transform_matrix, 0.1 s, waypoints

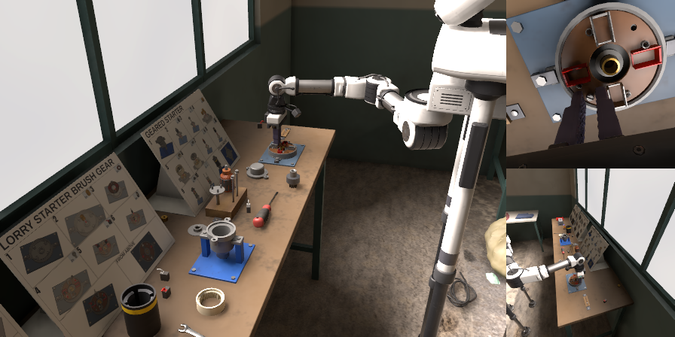R 777 -213 40, 0 0 -100, -7 100 0, 14. Base. Camera 187 1330 793, 36 -81 -47, -92 -40 -3
matrix: -0.997 -0.073 -0.002 0.777 -0.073 0.997 0.005 -0.213 0.002 0.005 -1.000 0.040; gripper: 0.014
base: 0.000 0.000 0.000

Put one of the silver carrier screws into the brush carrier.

matrix: -0.997 -0.072 -0.004 0.778 -0.072 0.997 0.008 -0.213 0.003 0.009 -1.000 0.039; gripper: 0.011
